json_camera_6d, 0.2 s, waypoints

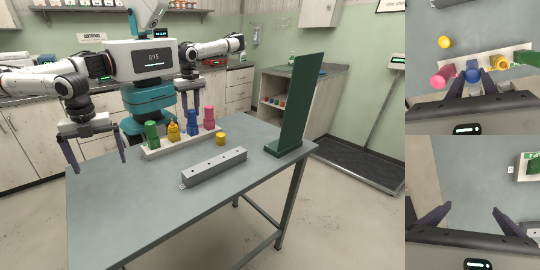R -335 95 623, 3 87 49, 93 -21 31, 128. L -51 -99 884, 3 87 49, -86 27 -43, 44. Base. Camera 485, -3 -87 -49
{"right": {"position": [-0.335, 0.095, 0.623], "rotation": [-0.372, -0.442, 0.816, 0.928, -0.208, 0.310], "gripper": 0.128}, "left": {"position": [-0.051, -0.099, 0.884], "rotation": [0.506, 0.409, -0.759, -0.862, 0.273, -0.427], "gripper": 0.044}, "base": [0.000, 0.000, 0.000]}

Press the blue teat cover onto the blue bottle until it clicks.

{"right": {"position": [-0.335, 0.095, 0.623], "rotation": [-0.372, -0.442, 0.816, 0.928, -0.208, 0.310], "gripper": 0.128}, "left": {"position": [-0.051, -0.096, 0.885], "rotation": [0.508, 0.408, -0.758, -0.861, 0.275, -0.429], "gripper": 0.032}, "base": [0.000, 0.000, 0.000]}
